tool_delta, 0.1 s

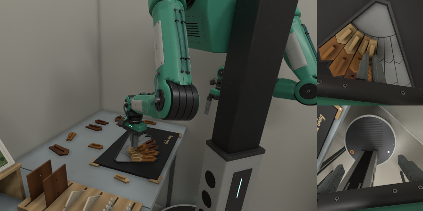R 322 382 995, -13 99 -8, 86 16 48, 110. L -81 508 830, 1 100 -1, -75 1 67, 7. Base. Camera 561, 2 34 94, 100 -7 0

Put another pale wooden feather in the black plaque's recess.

R500500500500500500500 L501503501500500501498 B500500500
